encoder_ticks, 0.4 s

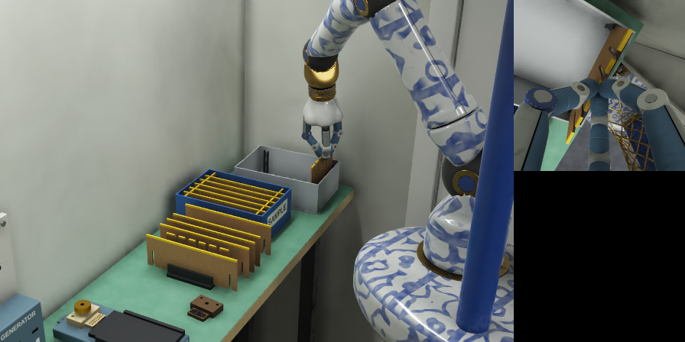R joints -17 32 -35 105 12 44 137, 516 -126 122, 5 -18 -98, -93 -36 2, 1, tips 0 -10 147, 7 4 146, -6 4 146. Torso joints 518. Base. Camera -520 1029 808, 67 -61 -43, -67 -74 2
1856,2410,1649,3241,2184,2544,3612,1,0,-10,147,7,4,146,-6,4,146,518,0,0,2048

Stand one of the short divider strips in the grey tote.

1889,2446,1678,3250,2220,2503,3582,0,0,-8,146,6,2,145,-5,2,145,518,0,0,2048
